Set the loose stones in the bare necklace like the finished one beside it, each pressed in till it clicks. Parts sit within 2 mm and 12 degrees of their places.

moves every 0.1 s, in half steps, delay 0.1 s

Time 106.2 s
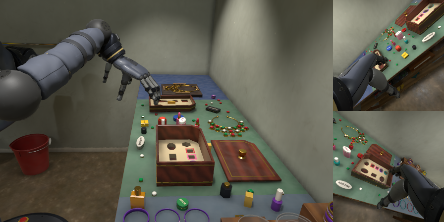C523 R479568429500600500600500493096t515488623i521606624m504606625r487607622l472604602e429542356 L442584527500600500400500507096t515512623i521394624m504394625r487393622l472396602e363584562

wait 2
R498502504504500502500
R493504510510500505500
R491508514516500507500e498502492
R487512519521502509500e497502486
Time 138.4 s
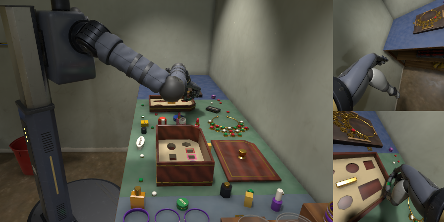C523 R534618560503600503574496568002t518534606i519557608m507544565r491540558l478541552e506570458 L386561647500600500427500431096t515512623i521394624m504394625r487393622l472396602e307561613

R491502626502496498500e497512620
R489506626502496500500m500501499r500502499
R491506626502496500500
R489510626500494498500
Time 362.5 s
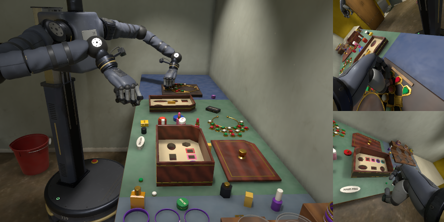C523 R469580441505600497585495448016t517525606i517568608m506544574r490540566l479539560e373546422 L503624626498600495537505593000t517460605i519449606m506457574r490460566l478461560e455541681

hold
R506500496500506500500 L500504502t501506502i499492502
R507502488500514500500 L500484502t500516502i497481501
R508512474500528500500 L500464502t500517500i497479500
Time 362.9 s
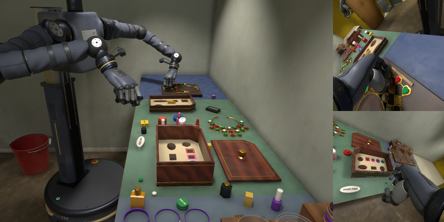C523 R469581441505600497584494447016t517525606i517568608m506544574r490540566l479539560e373546422 L503624627498600496537505593000t517460605i519447607m506457574r490460566l478461560e455541681

R506524462500540500500 L500446502t500512501i499490500
R507538450500552500500 L500426500t500503500i500499500
R511550443500562500500 L504410502t500499500
R514558441500566500500 L506406502i500502500
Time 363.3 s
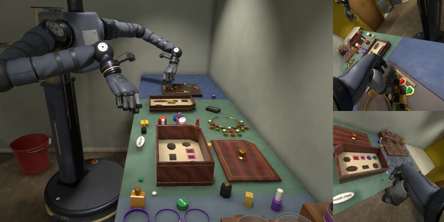C523 R471585433504600496567495426016t517525606i517568608m506544574r490540566l479539560e378553423 L503614627498600496537505593019t517477607i517430607m506457574r490460566l478461560e452538683

R514560439498566500500 L506412502
R512562439498566500500 L504428502
R510564438500566500500 L504448502
R512564439500566500500 L502474500
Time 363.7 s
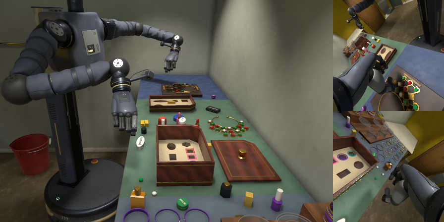C523 R473598420502600495524495403016t517525606i517568608m506544574r490540566l479539560e389564427 L504595628498600496537505593016t517475606i517431607m506457574r490460566l478461560e449534685

R514564439498564502500
R514566439498564502500e568526532
R514566439498566500500e572518534
R512566441498564500500
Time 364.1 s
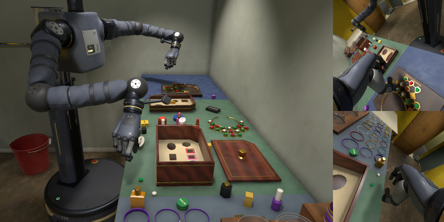C523 R476612407498600495477495403016t517525606i517568608m506544574r490540566l479539560e402572434 L505592628498600496537505593016t517475606i517431607m506457574r490460566l478461560e449534685

R509564444498558500500
R509554454498548500500
R506542466500536498500
R503526480500522498500
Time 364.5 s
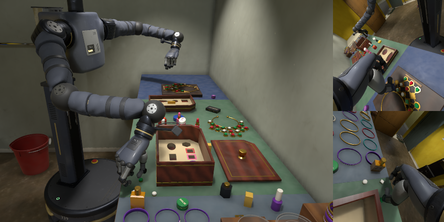C523 R478625396496600496439494421016t517525606i517568608m506544574r490540566l479539560e418573442 L505592628498600496537505593016t517475606i517431607m506457574r490460566l478461560e449534685

R501514490498510500500
R500508496498504500500
hold
R502500498
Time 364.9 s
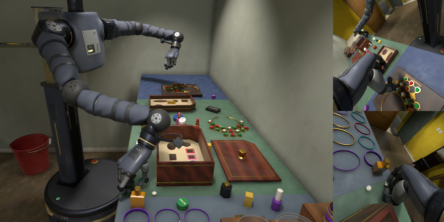C523 R478629393496600496431494428016t517525606i517568608m506544574r490540566l479539560e425572446 L504592628498600496537505593016t517475606i517431607m506457574r490460566l478461560e449534685

hold
hold
hold
R496514498t500505500i500495500
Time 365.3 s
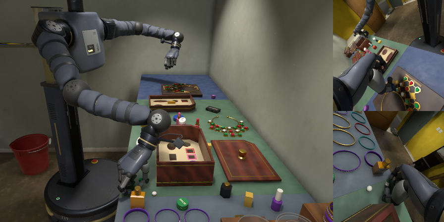C523 R479629393496600496431495428016t517525606i517568608m506544574r490540566l479539560e425571446 L504592628498600496537505593016t517475606i517431607m506457574r490460566l478461560e449534685

R492524496
R494522498i501495500
R498510498i501495500
Ri501495500
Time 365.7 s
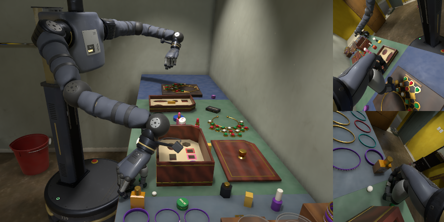C523 R478632392496600496431495428008t517530606i518563608m506544574r490540566l479539560e425572446 L504592628498600496537505593016t517475606i517431607m506457574r490460566l478461560e449534685

Rt501502501i500495500
Rt501503501i500495500
R498506500t501504501i500495500
Rt501502501i500499500
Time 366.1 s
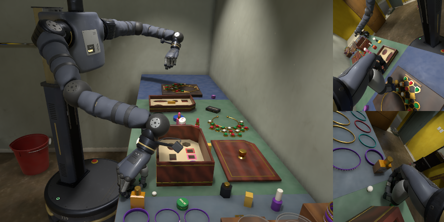C523 R478632392497600496431495428004t517532606i518557608m506544574r490540566l479539560e425572446 L504592628498600496537505593016t517475606i517431607m506457574r490460566l478461560e449534685

Rt501501499i501498498r500500499
Rt501504498i501496497m500500497r500500497l501500498
R498496498l501500497
R498482498i500495498m500500497r500500497
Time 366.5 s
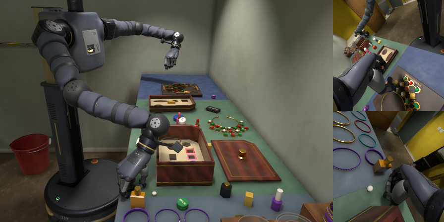C523 R478632392497600496431495428002t518533606i519557607m506544572r490540565l479539558e425572446 L504592628498600496537505593016t517475606i517431607m506457574r490460566l478461560e449534685

R498466500m500500497r500500497l501500497 L500498500
R500452502i501495498m500500497r500500497
R500440500
R500434500m500500497r500500497l500500498
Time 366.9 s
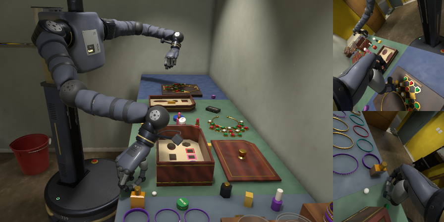C523 R478625392496600496431495428002t518534606i518557608m507544569r491540561l480539555e423571444 L505592628498600496537505593016t517475606i517431607m506457574r490460566l478461560e449534685

R500434500
R502438504502498500500m500500497r499500497l500501498
R510452529500486500500e485492485
R520470563500472500500t499503498m500500497r500501498l500501499e477506489
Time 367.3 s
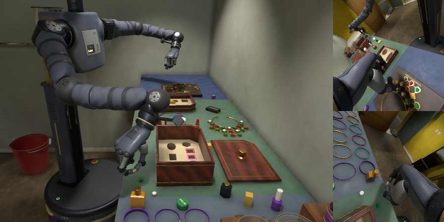C523 R478611393497600496432495427002t518534606i519557608m507544565r490540558l479539553e421568441 L505592628498600496537505593016t517475606i517431607m506457574r490460566l478461560e449534685

R529482594500460500500e473500484
R533486614500450500500e477486479
R535490622502446500500m500501499r499502499l500501499e489484483
R537492624502446502500e502496498
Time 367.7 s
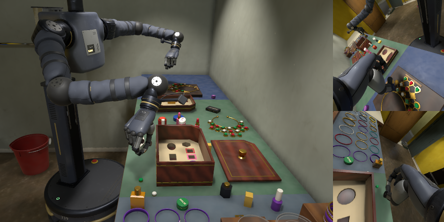C523 R484607414498600494458494409002t517534606i519557608m507544563r491541557l479540552e416567437 L504592628498600496537505593016t517475606i517431607m506457574r490460566l478461560e449534685

R539492625502446500500e515506511
R539494625502446500500e519508515
R539494625502446500500
R539492623502446500500
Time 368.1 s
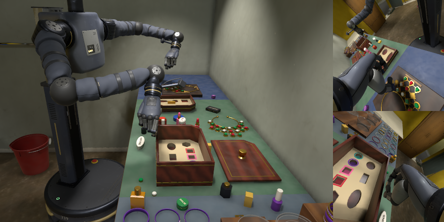C523 R492605440499600494496494400002t517534606i519557608m507545562r490542556l478541551e418568438 L505592628498600496537505593016t517475606i517431607m506457574r490460566l478461560e449534685

R537494622500446500500
R537494622500446500500e536504528
R539494623502446500500e538500530
R539494623502446500500e540502534
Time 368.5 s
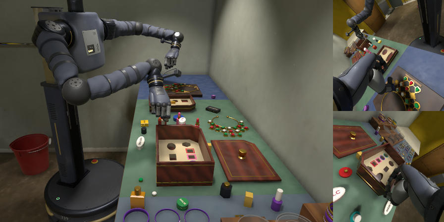C523 R500604466501600495536494407002t517534606i519557608m507545562r490542556l478541551e425569444 L505592628498600496537505593016t517475606i517431607m506457574r490460566l478461560e449534685

R537496622502446500500e542502539
R537496622500446498500e542500539
R537494622500446498500e542496543
R537496622502446500500e541496547
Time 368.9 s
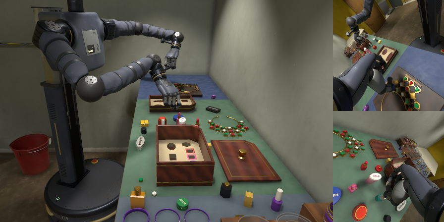C523 R508603493504600496569494428002t517534606i519557608m507545562r490542556l478541551e434569452 L505592628498600496537505593016t517475606i517431607m506457574r490460566l478461560e449534685

R537496620502446500500e541494549
R537496620502446500500e541492551
R537496620500446500500e541490555
R539496623500446498500e539488558
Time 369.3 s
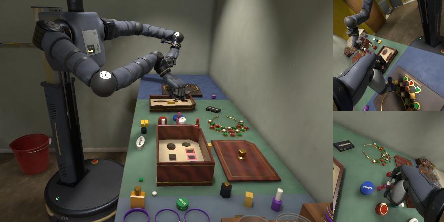C523 R516602519504600498592495461002t517534606i519557608m507545562r490542556l478541551e443568463 L505592628498600496537505593016t517475606i517431607m506457574r490460566l478461560e449534685

R537496622502446498500e537488560
R537496620502448500500e534486564
R535498612502450500500e532484564
R534496602502454500500
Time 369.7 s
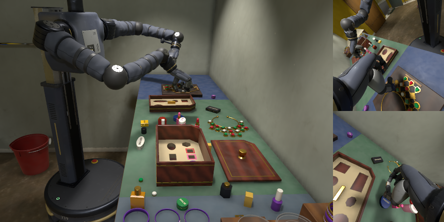C523 R524601545505600499600495499002t517534606i519557608m507545562r490542556l478541551e452565476 L505592628498600496537505593016t517475606i517431607m506457574r490460566l478461560e449534685

R525498582502464498500
R519498559502474498500e516480535
R510500531502486500500e511482517
hold
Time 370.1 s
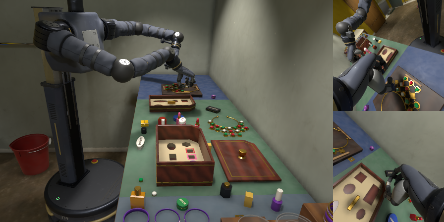C523 R529601561505600501597495524002t517534606i519557608m507545562r490542556l478541551e456561488 L505592628498600496537505593016t517475606i517431607m506457574r490460566l478461560e449534685

hold
hold
hold
B500500501
B500500507
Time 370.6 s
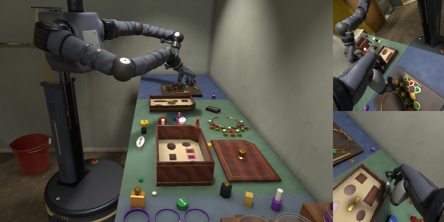C523 R529601561505600501597495524002t517534606i519557608m507545562r490542556l478541551e457560488 L505592628498600496537505593016t517475606i517431607m506457574r490460566l478461560e449534685

B500500520
R500498502 L498500502 B500500536
R500498506 B500500550
B500500560
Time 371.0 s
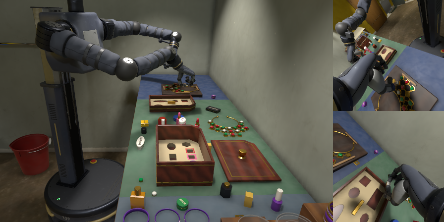C523 R529601569505600502596495529002t517534606i519557608m507545562r490542556l478541551e461560493 L501592634498600496532505595016t517475606i517431607m506457574r490460566l478461560e442534688

R498500504 L498500504 B500500567
B500500572
R498500500500498500500 B500500575
B500500574
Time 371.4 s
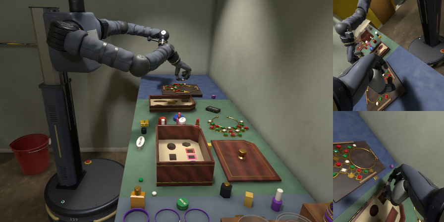C523 R525601599504600503588495547002t517534606i519557608m507545562r490542556l478541551e473560510 L484592657499600495514505599016t517475606i517431607m506457574r490460566l478461560e416534698

B500500570
B500500563
B500500554
R502498496 B500500541
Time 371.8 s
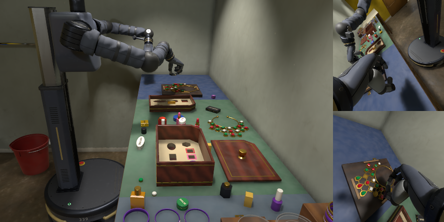C523 R514601628504600503576495565002t517534606i519557608m507545562r490542556l478541551e481560530 L462592676500600495493505600016t517475606i517431607m506457574r490460566l478461560e387534703

L502500496 B500500527
R502500496 B500500513
R502500496 L504500496
R502500496
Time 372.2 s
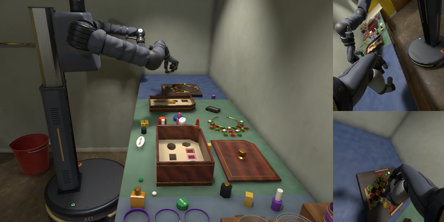C523 R507601640503600503570495571002t517534606i519557608m507545562r490542556l478541551e484560539 L452592683500600495484505599016t517475606i517431607m506457574r490460566l478461560e375534703

hold
hold
hold
Re496510502
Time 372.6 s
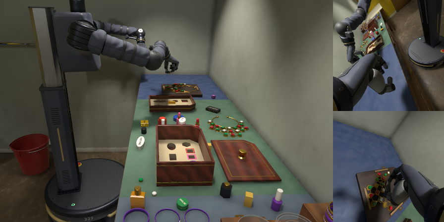C523 R508601639503600504570495571002t517534606i519557608m507545562r490542556l478541551e484560539 L452592683500600495484505599016t517475606i517431607m506457574r490460566l478461560e375534703

Re484532505
Re473550510
Re465556514
R500500500e461554518
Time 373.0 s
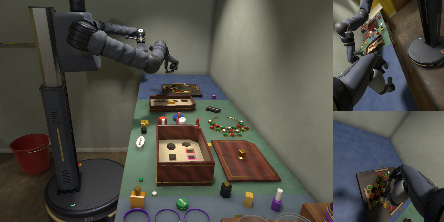C523 R508601639503600504570495571002t517534606i519557608m507545562r490542556l478541551e481566540 L452592683500600495484505599016t517475606i517431607m506457574r490460566l478461560e375534703

Re459550522
Re457546523
Re465534520
hold
